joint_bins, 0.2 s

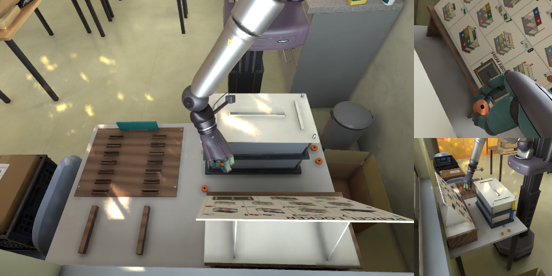R joints 0 65 -34 106 -71 -57 37, 498 -117 226, -1 0 -100, 85 53 0, 20, tips 16 30 124, 24 63 126, 6 65 125, -10 42 56, -22 42 51. Torso joints 929. Base. Camera 887 -115 917, -57 -7 -82, -3 100 -6

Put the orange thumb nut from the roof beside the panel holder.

146 149 128 98 120 120 129 13 128 128 128 128 128 128 128 128 128 128 128 128 128 128 128 128 128 128 128
